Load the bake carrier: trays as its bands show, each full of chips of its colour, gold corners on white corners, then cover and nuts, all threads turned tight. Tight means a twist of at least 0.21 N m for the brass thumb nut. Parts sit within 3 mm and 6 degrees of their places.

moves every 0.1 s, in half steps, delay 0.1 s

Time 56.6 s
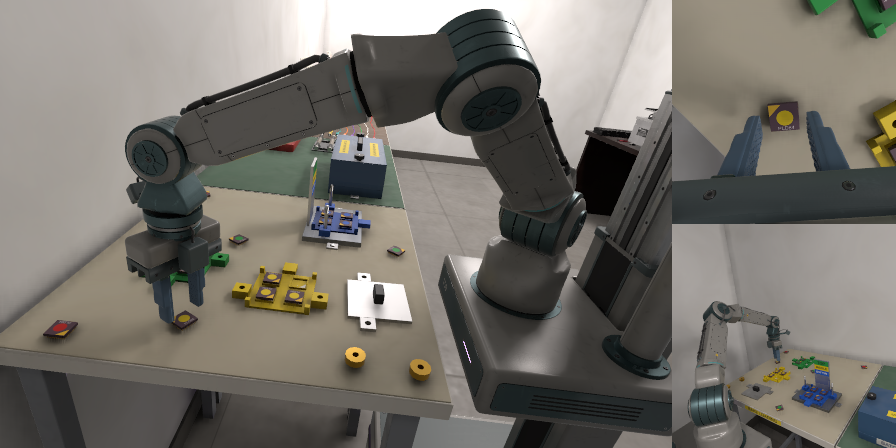C525 R455597363500600500555500584038e538510359

R500512500
R500524500
R500526500
R500516500500500500485
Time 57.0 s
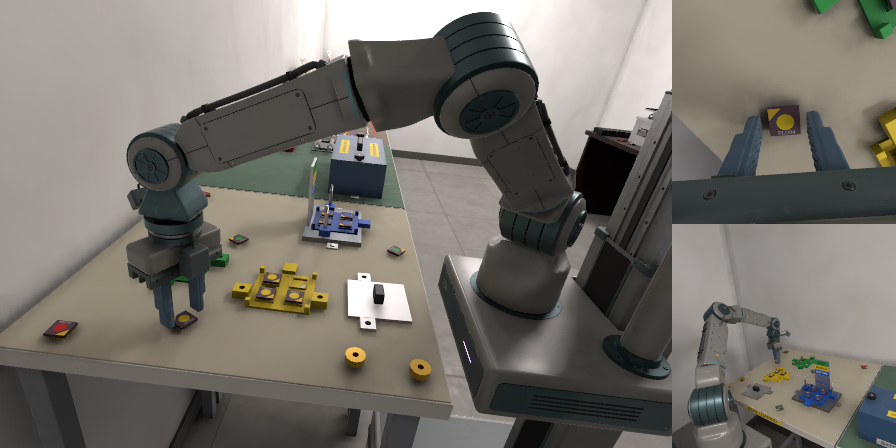C525 R455601363500600500555500584038e537511358

hold
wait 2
R500498500500500500495
R500486500
R503470503500496500500
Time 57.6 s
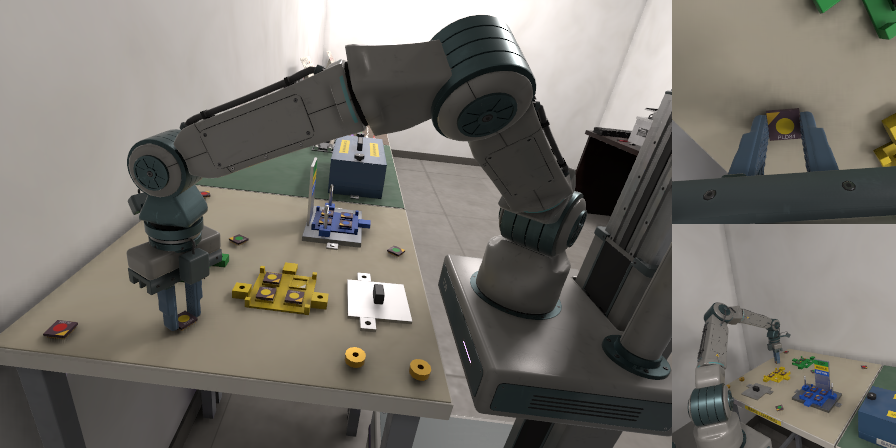C525 R455601363500600500555500584027e537511359

R521462517500472500500
R543464530500444500500
R557470541500420500500e540438535
R559478542500408500500
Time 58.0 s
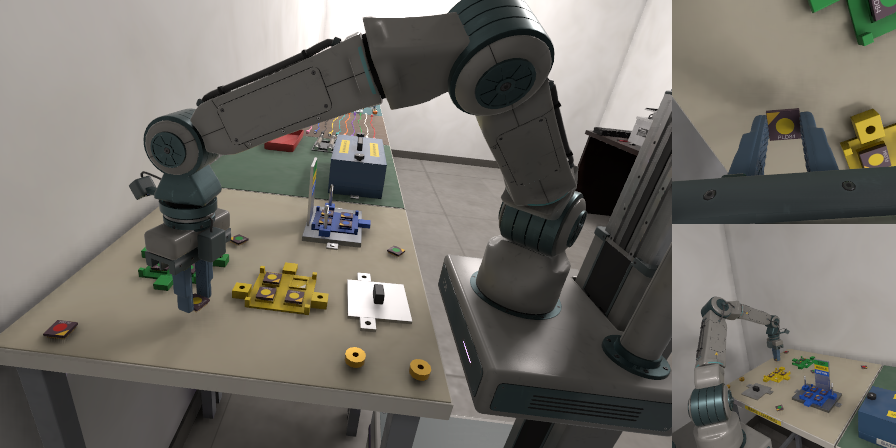C525 R461594368499600499525501597027e543502364

R559486544502404499500
R562490545502404499500
R564494545502402499500
R563498543499402498500e535456553
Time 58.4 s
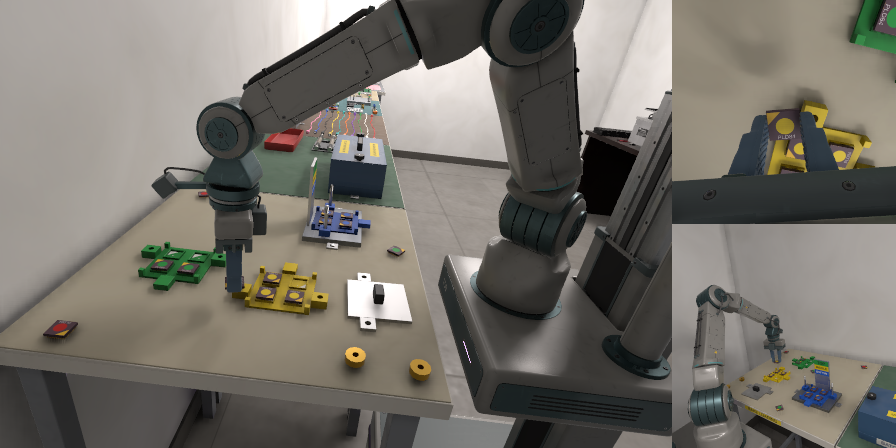C525 R473592377499600500459500591027e551490374

R561502544499402498500e534462551
R561504544500402500500e534464551
R559510544500404500500
R559514542502408499500
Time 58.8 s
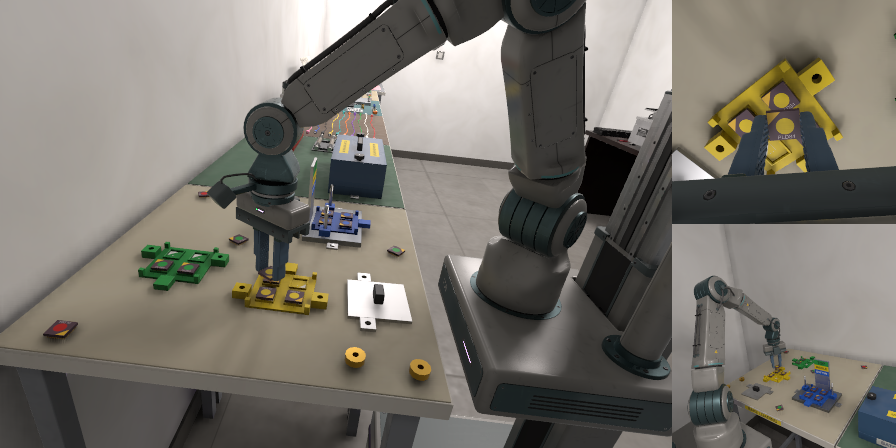C525 R485592386499600499411500546027e557483385

R551520536502426499500
R541520528500448500500
R523514517500472500500
hold
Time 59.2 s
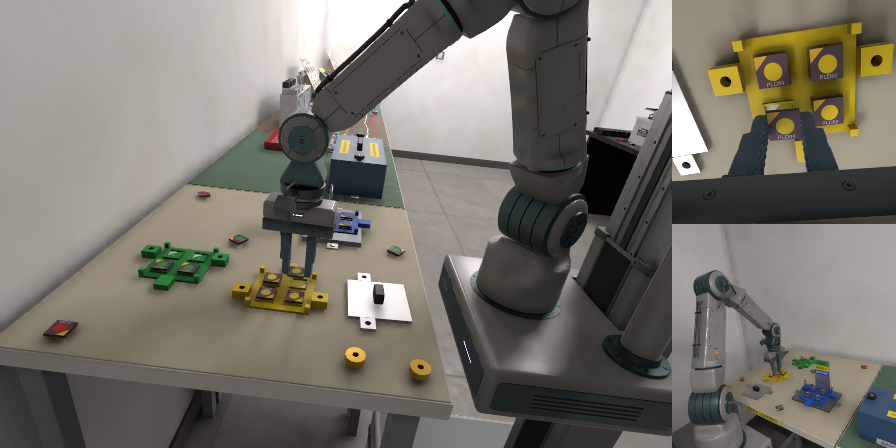C525 R493596392499600499400500509027e560480390

hold
hold
hold
R499510498498500499500
R499522496
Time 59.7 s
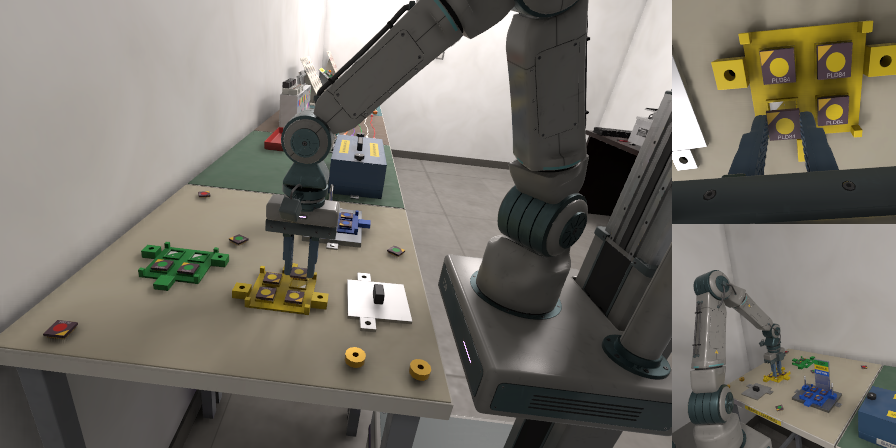C525 R494596392500600500400500507027e560480391

R499524498
R499516498500500500510
R500506500500500500505
R500502500
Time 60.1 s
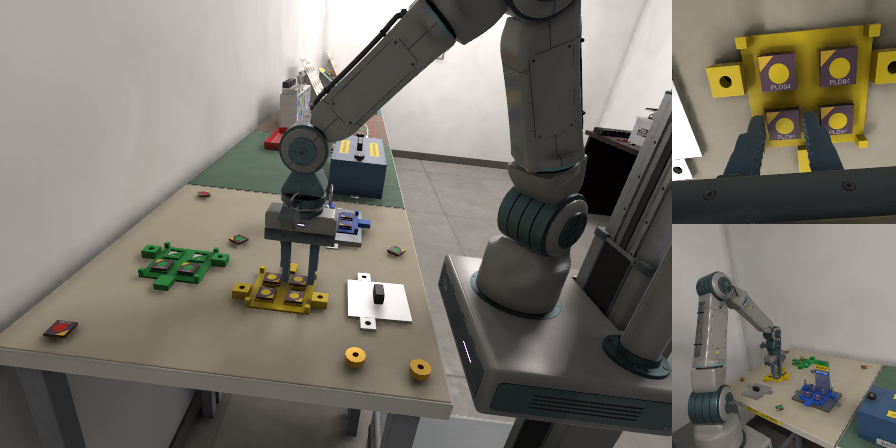C525 R493600392500600499400500507037e558481390

R501484502
R500470506501500502506
R489466528
R478476549
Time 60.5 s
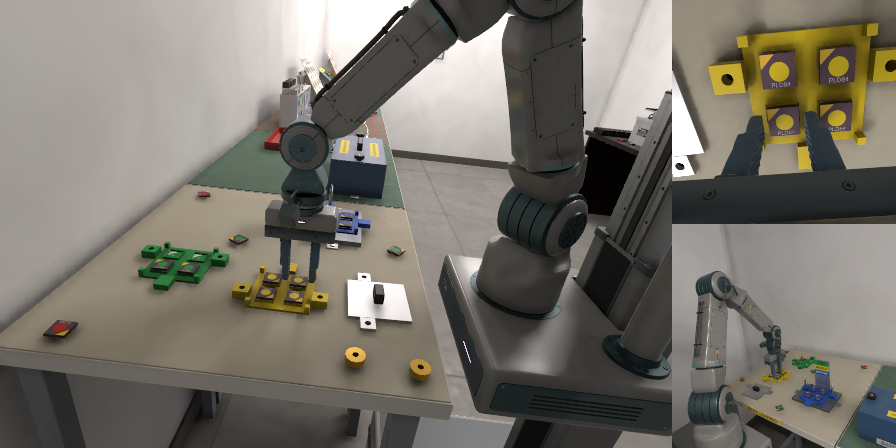C525 R493597393500600499400500507038e560480392

R474498557
R479518547
R488520526502500499500
hold
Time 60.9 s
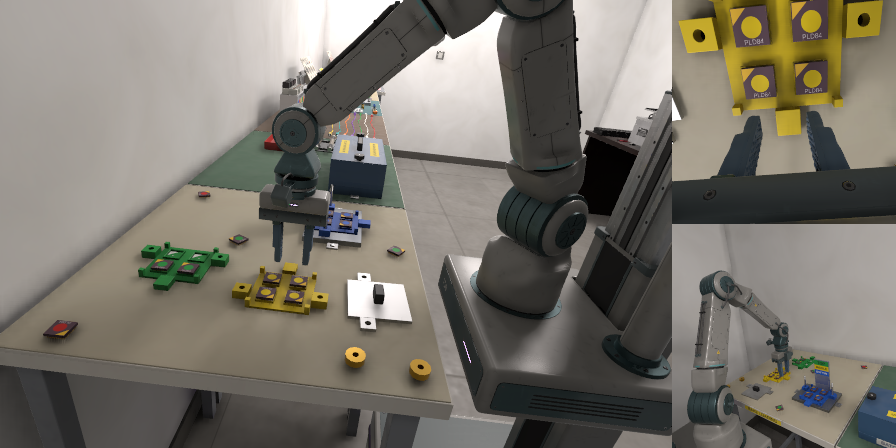C525 R489597403500600499400500507038e555482394

hold
hold
hold
R502516499e492506492
